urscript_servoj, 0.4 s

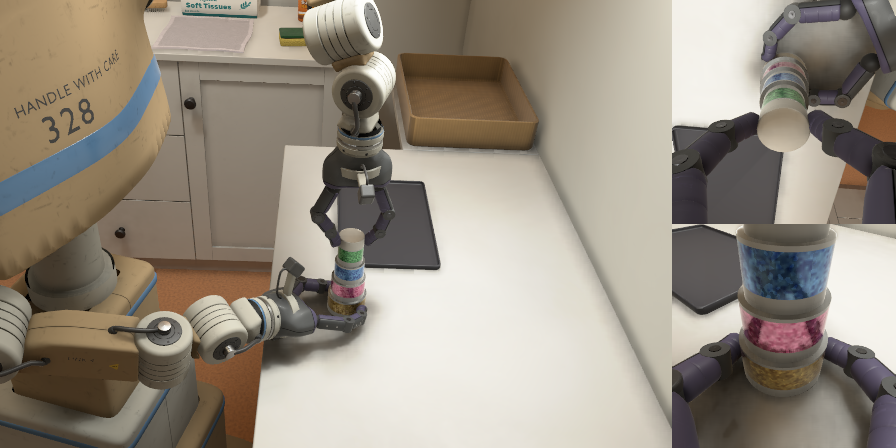R joints 1 -9 -24 78 -27 -14 79, 400 98 839, 55 78 -30, 82 -58 1, 50, tips 0 -34 146, 0 32 145. L joints 118 -2 -133 91 -45 26 -153, 403 103 954, 0 0 -100, -92 -40 0, 29, tips 0 23 145, 0 -23 146. Torso joints 540. Base. Camera 555 -658 1544, -18 79 -59, 96 26 5
servoj([0.0225, -0.1503, -0.4118, 1.3688, -0.4774, -0.2489, 1.3741]) # right
rq_move(153) # right
set_thumb([0.000, -0.034, 0.146]) # right
set_index([0.000, 0.032, 0.145]) # right
servoj([2.0528, -0.0343, -2.3274, 1.5946, -0.7905, 0.4503, -2.6699]) # left
rq_move(196) # left
set_thumb([0.000, 0.023, 0.145]) # left
set_index([0.000, -0.023, 0.146]) # left
set_torso([0.540])
set_base([0.000, 0.000, 0.0000])

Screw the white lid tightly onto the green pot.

servoj([0.0285, -0.1471, -0.4090, 1.3640, -0.4895, -0.2470, 1.3838]) # right
rq_move(184) # right
set_thumb([0.000, -0.016, 0.141]) # right
set_index([0.000, 0.007, 0.136]) # right
servoj([2.0993, -0.0234, -2.3101, 1.6117, -0.8054, 0.4837, -2.6727]) # left
rq_move(167) # left
set_thumb([0.000, 0.033, 0.145]) # left
set_index([0.000, -0.033, 0.146]) # left
set_base([0.000, 0.000, -0.0003])
